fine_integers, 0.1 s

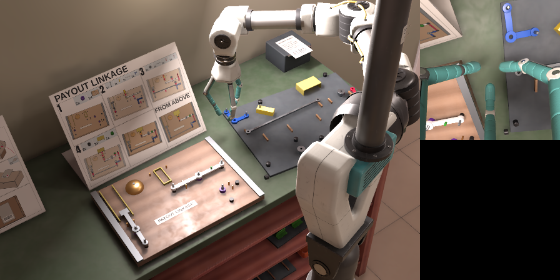R 573 -307 97, 1 0 -100, -87 -48 -1, 31, tips 0 -22 200, 19 11 199, -19 11 199. Base. Camera -371 800 1395, 49 -53 -70, -76 -65 -4
57257,-30673,9717,-27002,15913,-61,3087,0,-2216,19971,1881,1100,19948,-1852,1101,19922,0,0,0

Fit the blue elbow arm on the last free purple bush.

58938,-35732,7154,-29220,11516,-76,3101,0,-2222,19968,1885,1113,19943,-1772,1040,19914,-3,0,-1
